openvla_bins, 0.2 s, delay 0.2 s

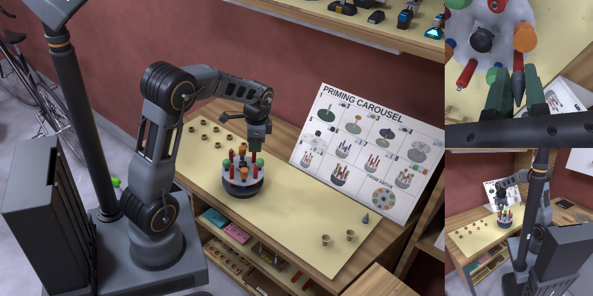R 102 -8 1211, 1 77 64, 3 -64 77, 17. Base. Camera 922, -2 -77 -64

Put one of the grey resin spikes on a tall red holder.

128 128 128 128 128 128 18 128 128 128
